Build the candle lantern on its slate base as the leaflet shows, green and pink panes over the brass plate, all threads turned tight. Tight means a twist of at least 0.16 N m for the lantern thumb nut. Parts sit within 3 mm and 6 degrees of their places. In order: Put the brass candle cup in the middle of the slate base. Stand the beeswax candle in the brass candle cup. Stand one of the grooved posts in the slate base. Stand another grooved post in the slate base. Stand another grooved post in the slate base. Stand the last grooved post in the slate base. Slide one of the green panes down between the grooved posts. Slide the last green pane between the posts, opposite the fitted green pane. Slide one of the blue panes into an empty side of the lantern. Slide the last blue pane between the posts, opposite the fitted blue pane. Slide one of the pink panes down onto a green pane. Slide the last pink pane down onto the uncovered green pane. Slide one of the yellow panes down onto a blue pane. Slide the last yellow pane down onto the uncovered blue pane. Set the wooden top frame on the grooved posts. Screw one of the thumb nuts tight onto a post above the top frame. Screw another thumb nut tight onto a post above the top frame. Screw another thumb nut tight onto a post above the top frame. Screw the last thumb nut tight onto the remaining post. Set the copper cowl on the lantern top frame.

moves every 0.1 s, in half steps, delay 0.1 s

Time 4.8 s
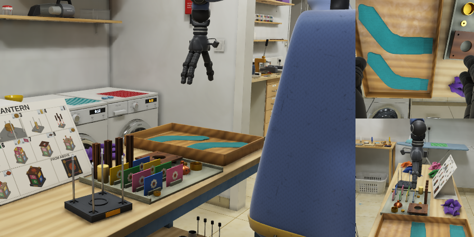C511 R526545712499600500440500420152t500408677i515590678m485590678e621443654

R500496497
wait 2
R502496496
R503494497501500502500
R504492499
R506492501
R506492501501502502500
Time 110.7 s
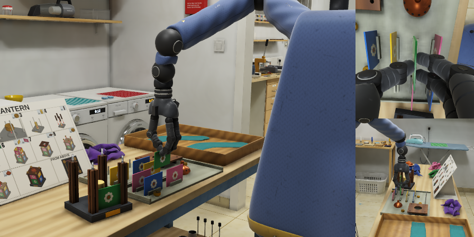C511 R490594611500600500579500439000t500490676i515510678m485510678e577463658

R435434439500506497500
R430442433500504497500e434468453
R431448430499504498500e435472452
R432450432500506500500e438476452
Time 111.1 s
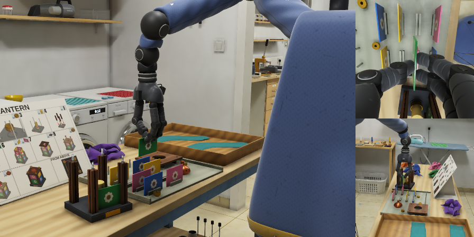C511 R479583601501600499577499436000t500490676i515510678m485510678e567455649

R432450432500506500500e439480454
R431450430499504498500e437482451
R429452428497504500500e437484448
R429452428497506500500
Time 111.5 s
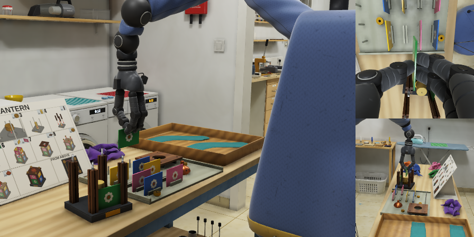C511 R463571585502600499574497433000t500490676i515510678m485510678e554450638

R429452428
R429454428500504500500
R428460427500506500500e439490434
R431470430500506500500e439496434
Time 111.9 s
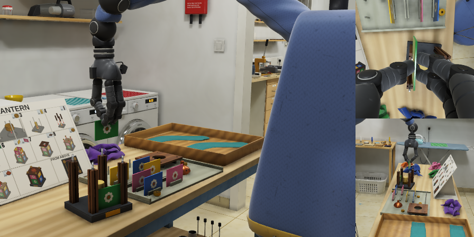C511 R448562571503600498572496430000t500490676i515510678m485510678e541446626

R445504444498504501500e445514454
R464536462e454532481
R483550483e467536501
R497542493
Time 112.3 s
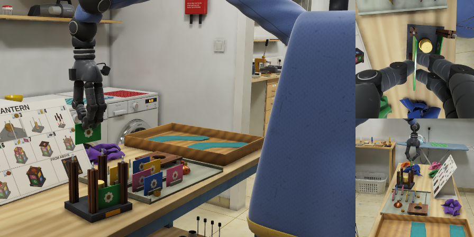C511 R437565561503600497570496428000t500490676i515510678m485510678e529448615

R502524496
hold
hold
R500498497
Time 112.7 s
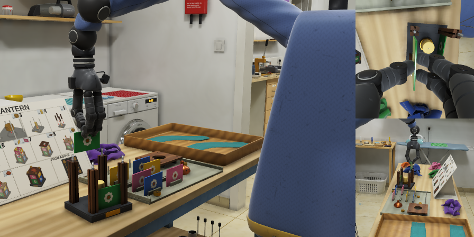C511 R437569560502600497570496428000t500490676i515510678m485510678e527451616

R502500499500502500500
R500502500499504498500
R500504500496506495500
R500506497
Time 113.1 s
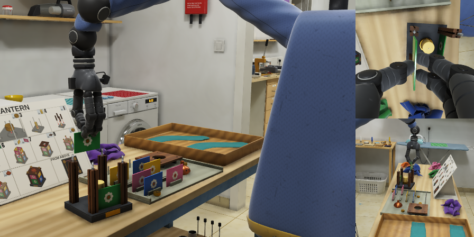C511 R437570561503600496568495427000t500490676i515510678m485510678e527452617

R500508497
R502510496
R502510496
R500510497
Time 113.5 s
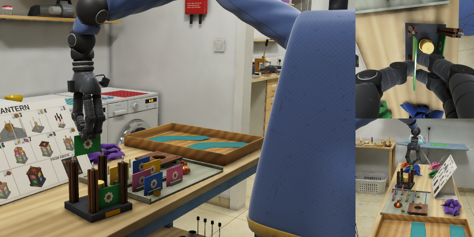C511 R437572561504600495567493426000t500490676i515510678m485510678e526454618

R500508497
R500508497
R500510497
R500510497
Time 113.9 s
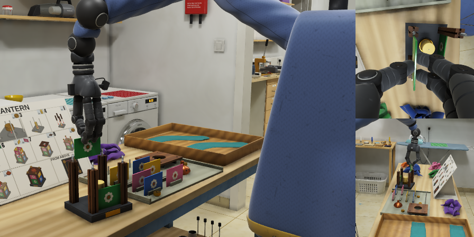C511 R437574561504600495567493426000t500490676i515510678m485510678e525455618

R502510496
R502510496
R502510499
R502510499
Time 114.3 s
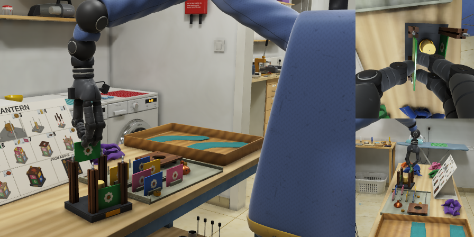C511 R437577561504600495567493426000t500490676i515510678m485510678e525457618

R500508497
R500504497
hold
hold
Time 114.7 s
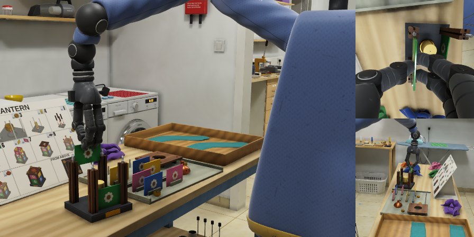C511 R437579561504600495567493426000t500490676i515510678m485510678e524458619

hold
R500514497
R500534497t500514494m500488494
R500552497496500495500e481538505
R499560498491500492500e478548510
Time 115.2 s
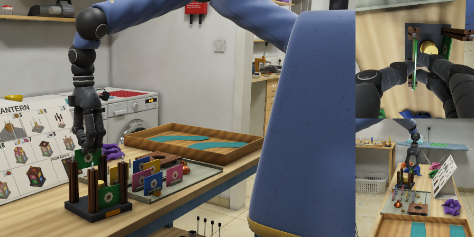C511 R437584561505600495567493426000t500490676i515509678m485510678e523460619

R497564500486500489500e474558513
R498566501484500487500
R500564500484500487500
R499560498486500489500
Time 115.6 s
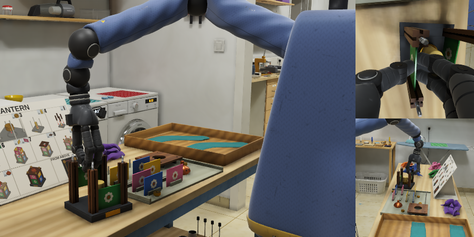C511 R437596561512598486566482428000t500490676i515510678m485510678e518470622

R500546497491500492500
R502534496
R502514496
hold
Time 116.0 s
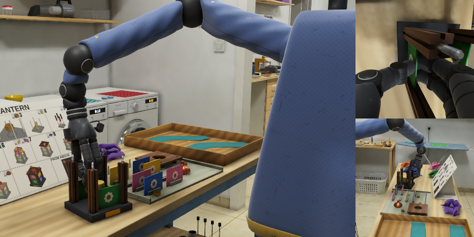C511 R437606561518596479565473429000t500490676i515510678m485511678e515480623

hold
R500498497
hold
R500500497
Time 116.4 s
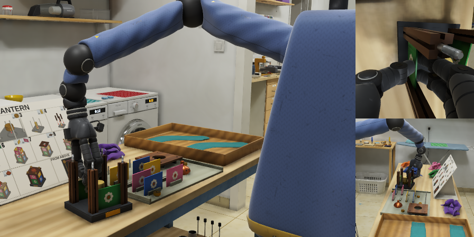C511 R437606561518596480565473429000t500490676i515510678m485511678e515480623

hold
R500498497
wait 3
Rt500512495
R502500496t500506498i500494498m500494498
R503504495t500499500i500501500m500501500
Rt500498500i500502500m500502500
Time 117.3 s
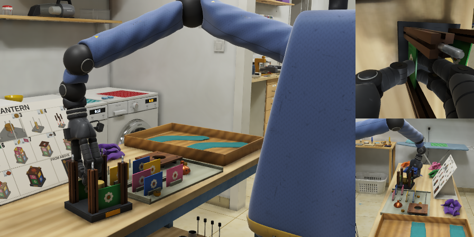C511 R437606561518596480565473429000t500490676i515510678m485511678e515480623

Rt500497500i500503500m500503500
R500502497
Rt500499500i500502500m500501500
Rm500499500
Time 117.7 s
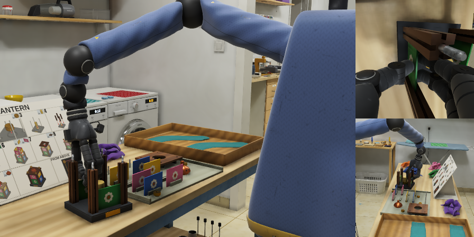C511 R437607561518596480565473429004t500487676i515513679m485514678e515480623

hold
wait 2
R500486497
R500468497
R500442497t500499500i500501500
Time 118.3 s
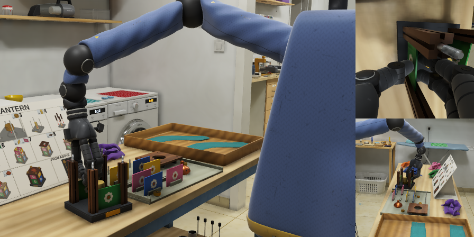C511 R437605561518596480565473429004t500487676i515514679m485513678e515480623

R500420497
R500402497t500498500m500501500
R500394497i500500499e519438482
R506394501e523434481
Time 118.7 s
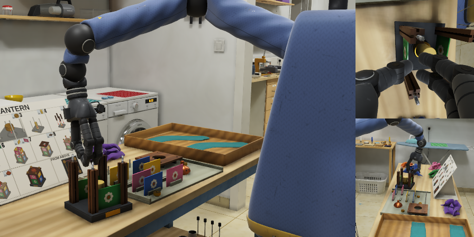C511 R437591561518596480565473429006t500486676i515515679m485513678e519471622

R515400503503498500500
R540436514505496503500
R568486527508494507500
R590528538509494508500
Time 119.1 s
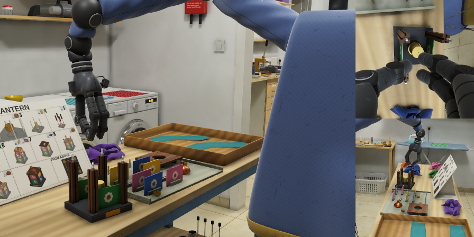C511 R442572563516597482567476430007t500485676i515514678m485514678e526458622

R593544538509492508500
R590548535509492508500e556506553
R586548533511492507500
R586550533510492510500
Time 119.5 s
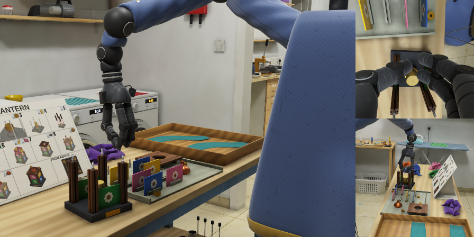C511 R461582572510599490572486432007t500485676i515514678m485514678e539458634

R586554533509492508500
R583556533509492508500e546520545
R572556529509492508500e539520538
R552550520506494508500e527520527
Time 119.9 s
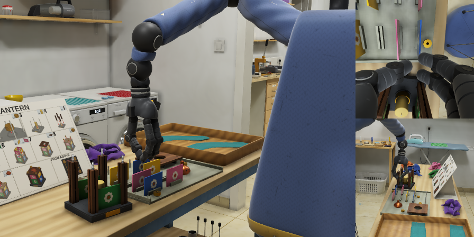C511 R478594580503600497576495436007t500485676i515514678m485514678e551461644

R532544510504496505500e511526520
R515528503504496502500
hold
hold
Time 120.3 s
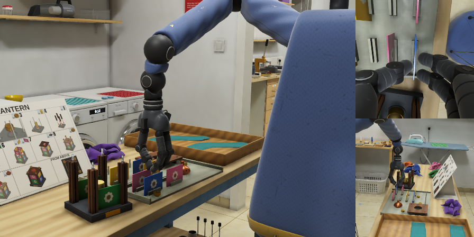C511 R484602583500600500579500438007t500485676i515514678m485514678e554465648

hold
R502500496t500499500i500501500m500501500
R500512497t500497500i500502500m500503500
R500526497
R500534497
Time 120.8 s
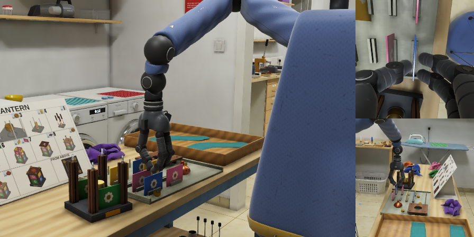C511 R484603583500600500579500438009t500483676i515515678m485515678e553466648

R500530497
R502518496
hold
hold
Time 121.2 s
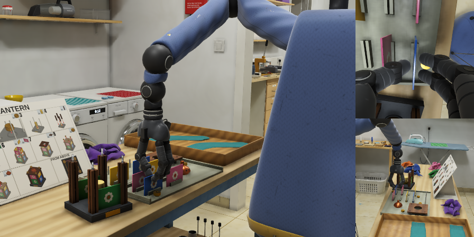C511 R484609583501600500579500438013t500482676i515516678m485517678e550470649

hold
Rt500504500i500497500m500496500
R499498498500498500500t500505500i500496500m500495500
Ri500496500m500495500
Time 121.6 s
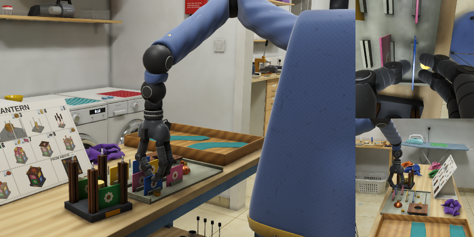C511 R484609582500600500579500438011t500482676i515516678m485516678e550470649

Rt500505500i500496500m500495500
Rt500505500i500496500m500495500
Rt500505500i500496500m500495500
Rt500501499i500499500m500498499
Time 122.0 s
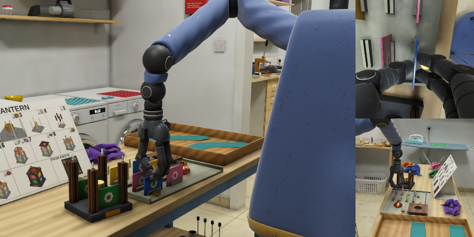C511 R484609582501600500579500439001t500488677i515512678m485511678e551470649

Rt500506497i500496498m500494497
Rt500512494i500492496m500490495
Rt500516492i500489495m500488494
R500494497
R502476499t500515493m500488495
R502454499e523474500
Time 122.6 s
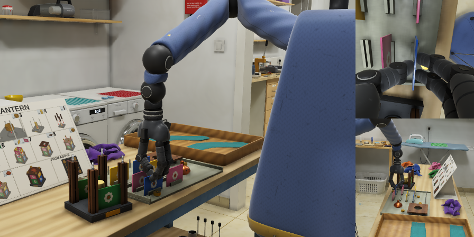C511 R484609582501600500579500439000t500489676i515510677m485509678e551470649

R500428497e530458496
R499408496e537446491
R497396493500492500500e537438485
R489402486500480500500e528442480
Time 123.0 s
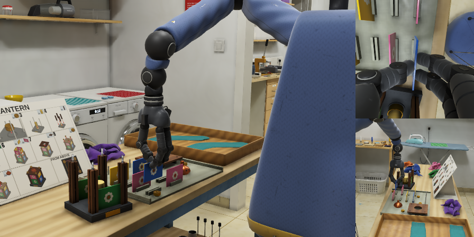C511 R484596583500600500579500439000t500490676i515510677m485509678e556462648

R470418473499466498500e500450469
R456436461500456497500
R444448453500452497500
R440452448499450498500
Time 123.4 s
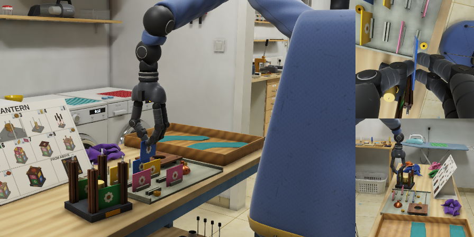C511 R479579578500600500591500458000t500490676i515510677m485509678e557450641

R442456447499450498500
R442458447500450500500e455468438
R439460444500450500500
R438462445500450500500
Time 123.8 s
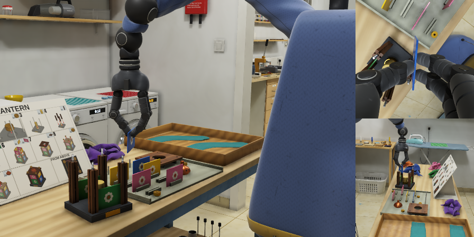C511 R466570568502600500600498493000t500490676i515510678m485509678e547443629

R438462445500450500500
R439462447500450500500
R438462445500450500500e460472425
R438466445500450500500
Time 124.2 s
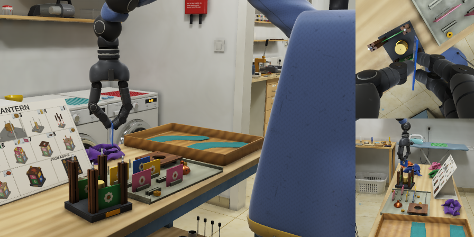C511 R454562557502600501596497529000t500490676i515510678m485509678e538438614

R438472442500450500500
R439486444500452500500
R456522461501462502500
R477556478501476502500
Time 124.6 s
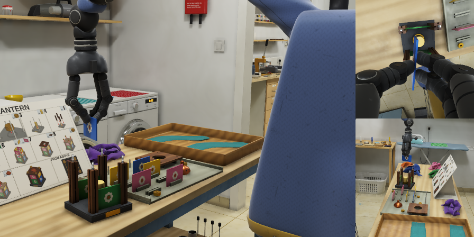C511 R442557547503600502582497557000t500490676i515510678m485509678e529433598

R494564492
R499550496498496501500
R502524499
hold
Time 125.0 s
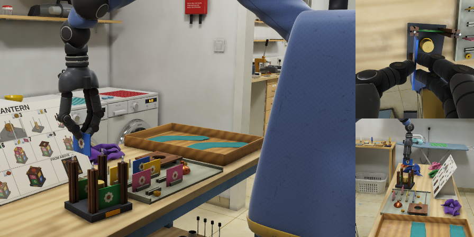C511 R437568543503600502572497569000t500490676i515510678m485509678e523439596

hold
hold
R500500497
R500502497503500500500
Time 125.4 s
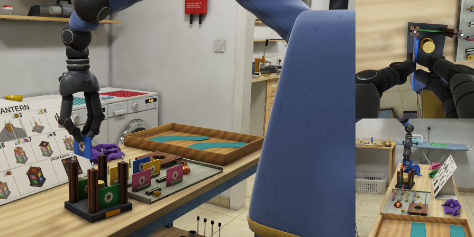C511 R437569543502600502572497570000t500490676i515510678m485509678e523439597

R501504494506498501500e492494478
R501506494
R501508494503498500500
R500510497
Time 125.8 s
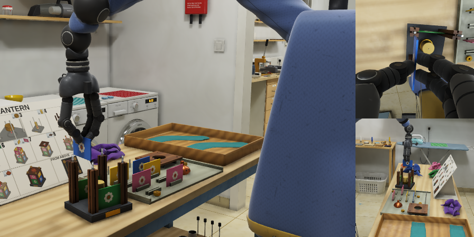C511 R437570543502600505571496570000t500490676i515510678m485509678e522438594

R502510499
R502510499
R500510497
R501510494
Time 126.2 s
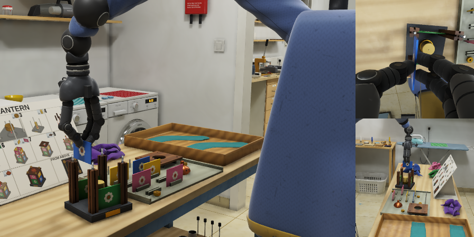C511 R437573543502600505571495570000t500490676i515510678m485509678e521440594

R502510496
R500510497
R500510497
R500510497
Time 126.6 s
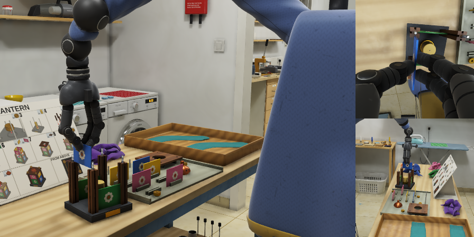C511 R437575543502600505571495570000t500490676i515510678m485509678e520441594

R502510499
R502510499
R500508497
R500504497t500514494i500489495
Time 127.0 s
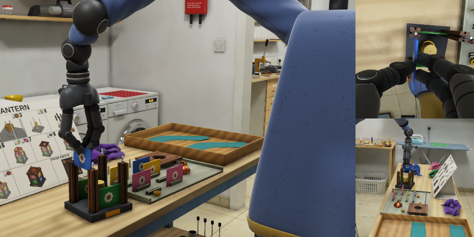C511 R437578543502600505571495570000t500490676i515510678m485509678e519442595

hold
hold
R502516496
R500534497
